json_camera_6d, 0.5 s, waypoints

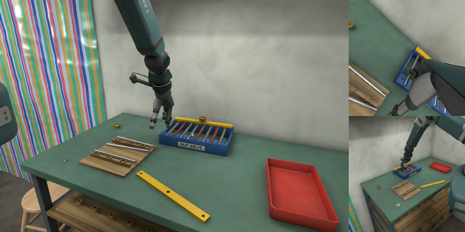R -49 34 771, -15 99 5, 44 2 90, 71, tips 15 -12 123, 16 105 124, 6 44 74. Base. Camera 393, 0 -93 -36
{"arm": {"position": [-0.049, 0.034, 0.771], "rotation": [-0.886, -0.159, 0.435, 0.437, 0.023, 0.899], "gripper": 0.071, "thumb": [0.015, -0.012, 0.123], "index": [0.016, 0.105, 0.124], "middle": [0.006, 0.044, 0.074]}, "base": [0.000, 0.000, 0.000]}

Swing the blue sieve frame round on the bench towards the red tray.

{"arm": {"position": [-0.052, 0.061, 0.782], "rotation": [-0.890, -0.157, 0.428, 0.430, 0.021, 0.903], "gripper": 0.071, "thumb": [0.015, -0.011, 0.124], "index": [0.015, 0.105, 0.124], "middle": [0.006, 0.044, 0.074]}, "base": [0.000, 0.000, 0.000]}
